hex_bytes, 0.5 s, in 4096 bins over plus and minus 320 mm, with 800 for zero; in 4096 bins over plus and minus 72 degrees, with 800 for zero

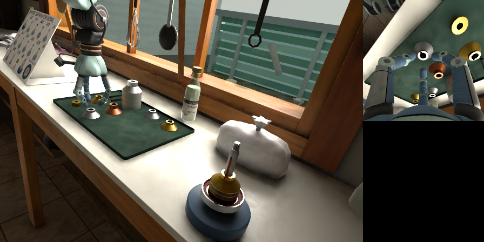R -252 293 697, 0 100 0, 38 0 92, 39, tips 0 -28 147, 24 14 147, -24 13 147. Base. Camera 351, 7 41 91, 99 -16 0

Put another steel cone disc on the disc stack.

8007F78628008007F2B9F800800800800800800800800800800800800
